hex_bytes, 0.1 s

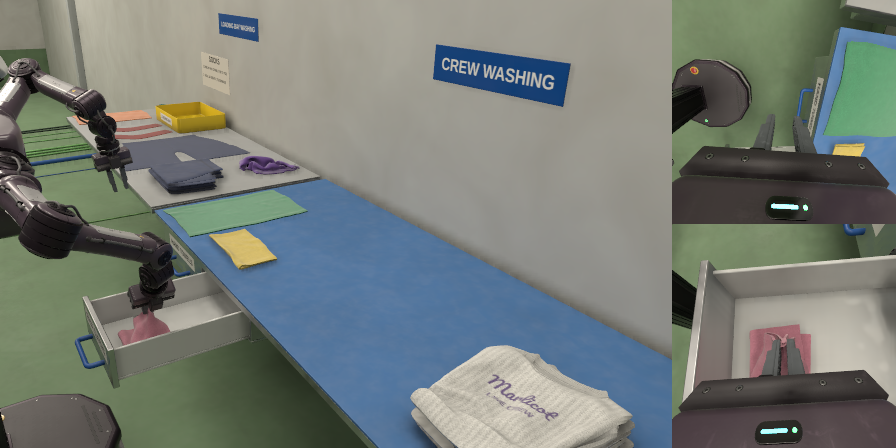R -500 842 1361, -33 81 48, 83 0 56, 8. L -696 637 1781, 12 99 8, 83 -14 54, 25. Base. Camera 1629, 1 39 92, 100 -2 0

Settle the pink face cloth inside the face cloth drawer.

81B80D8667E57647F7F22804800801800800800C55800800800
